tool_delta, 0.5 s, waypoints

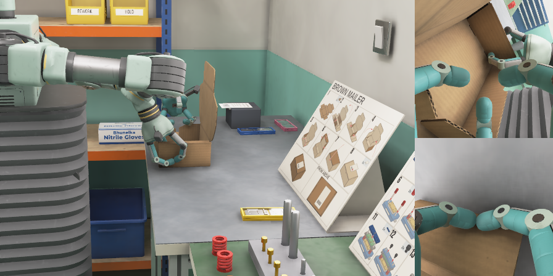R -90 523 1593, 40 91 5, -85 35 39, 13, tips 0 -17 131, 4 -2 132, -18 11 132. L -81 445 1800, 21 32 -92, 6 -95 -31, 33, tips 0 25 132, 21 -12 132, -22 -12 133. Base. Camera 1288, 1 27 96, 100 -2 0

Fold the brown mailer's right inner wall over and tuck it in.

R497501500500500500487t500509494i483497487m513492491 L499493503499500498506i503491502m500496500 B500500500
